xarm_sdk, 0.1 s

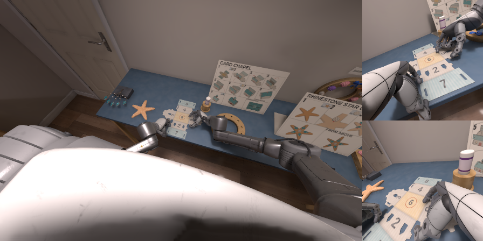R 525 92 19, -30 66 -69, 95 28 -14, 42, tips 12 10 130, 17 90 132, 7 47 80, -11 43 71. L 413 214 5, 1 -25 -97, -100 -8 1, 29, tips 15 -20 123, 16 -81 124, 7 -48 71, -11 -46 63. Base. Head 18 61. Camera 116 21 764, 46 15 -88, 32 -95 0
right.set_servo_cartesian([524.8, 91.7, 18.9, -168.5, -45.5, 98.3])
right.set_gripper_position(345)
right.move_thumb(12.3, 10.3, 130.1)
right.move_index(17.0, 89.9, 132.0)
right.move_middle(6.7, 47.3, 80.4)
right.move_ring(-10.7, 43.5, 71.4)
left.set_servo_cartesian([413.4, 213.9, 5.1, 179.7, -14.4, -85.2])
left.set_gripper_position(234)
left.move_thumb(14.5, -19.6, 122.9)
left.move_index(16.5, -81.1, 123.6)
left.move_middle(7.0, -47.7, 71.3)
left.move_ring(-10.7, -45.6, 63.4)
base.move(0.0, 0.0, 0.0)
head.move(18.4, 61.0)

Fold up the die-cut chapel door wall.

right.set_servo_cartesian([523.9, 91.5, 13.2, -168.4, -45.4, 98.1])
right.set_gripper_position(349)
right.move_thumb(12.4, 10.3, 130.5)
right.move_index(16.6, 90.8, 132.2)
right.move_middle(6.7, 46.9, 80.5)
right.move_ring(-10.6, 43.4, 71.5)
left.set_servo_cartesian([413.5, 214.1, 4.8, 179.7, -14.4, -85.2])
left.set_gripper_position(110)
left.move_thumb(16.5, -44.1, 115.9)
left.move_index(20.5, -56.6, 114.6)
left.move_middle(7.4, -47.9, 71.0)
left.move_ring(-10.7, -45.6, 63.3)
base.move(0.1, 0.1, 0.0)
head.move(18.3, 61.0)
